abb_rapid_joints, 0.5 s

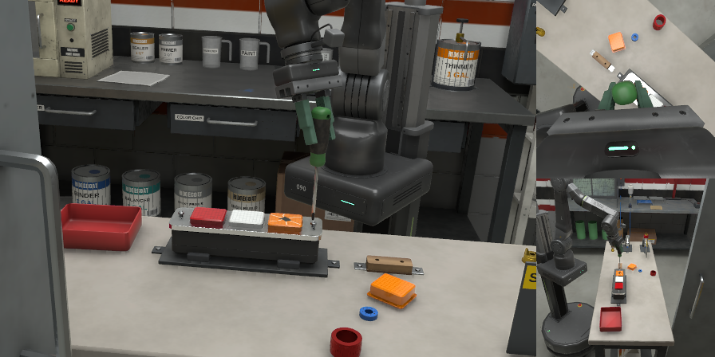R joints -19 17 95 24 58 -70, 463 153 243, 8 39 -92, 98 -21 0, 32. Torso joints 527. Base. Camera 1318 695 546, -75 -56 -36, -62 79 5
MoveAbsJ [-18.7,17.1,94.7,23.6,58.2,-70.2], vmax, fine, tool0;
g_MoveTo 32.4;
Set_torso [526.8];
Set_base [0.0,0.0,0.0];

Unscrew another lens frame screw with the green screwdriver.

MoveAbsJ [-30.0,11.8,105.7,-1.1,39.4,2.3], vmax, fine, tool0;
g_MoveTo 0.0;
Set_base [0.0,0.1,0.0];
